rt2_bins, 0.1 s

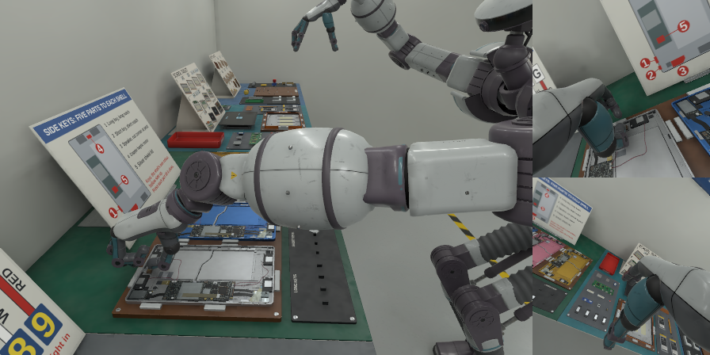R 648 -418 360, 0 0 -100, 100 0 0, 119, tips 21 -14 152, 30 130 154, 6 130 155. L 987 453 11, 18 -3 -98, -97 -18 -17, 3, tips 24 -41 134, 27 -75 135, 9 -54 90. Base. Camera 693 970 444, 9 -91 -41, -100 -10 -1

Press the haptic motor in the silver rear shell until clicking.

0 128 128 128 128 128 128 0 128 128 128 128 128 128 128 128 128 129 128 128 128 128 128 250 128 128 128 128 128 128 128 128 128 128 128 128
